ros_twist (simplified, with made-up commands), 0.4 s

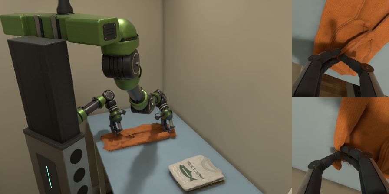R 594 -141 841, -6 -18 -98, 29 94 -19, 0, tips 0 -3 141, 12 7 145, -12 8 144. L 394 120 855, 0 0 -100, -23 -97 0, 0, tips 0 5 141, 12 -8 145, -12 -7 144. Base. Camera -645 -836 1693, 75 52 -39, 56 -83 -3

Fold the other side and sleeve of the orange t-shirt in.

right_twist: {linear: {x: 0.019, y: 0.031, z: -0.011}, angular: {x: 0.00, y: 0.00, z: 0.00}}
right_gripper: {position: 0.000}
right_thumb: {thumb_x: 0.000, thumb_y: 0.000, thumb_z: 0.000}
right_index: {index_x: 0.000, index_y: 0.000, index_z: 0.000}
right_middle: {middle_x: 0.000, middle_y: 0.000, middle_z: 0.000}
left_twist: {linear: {x: 0.007, y: 0.008, z: -0.023}, angular: {x: 0.00, y: 0.00, z: 0.00}}
left_gripper: {position: 0.000}
left_thumb: {thumb_x: 0.000, thumb_y: 0.000, thumb_z: 0.000}
left_index: {index_x: 0.000, index_y: 0.000, index_z: 0.000}
left_middle: {middle_x: 0.000, middle_y: 0.000, middle_z: 0.000}
cmd_vel: {linear: {x: 0.000, y: 0.000}, angular: {z: 0.000}}
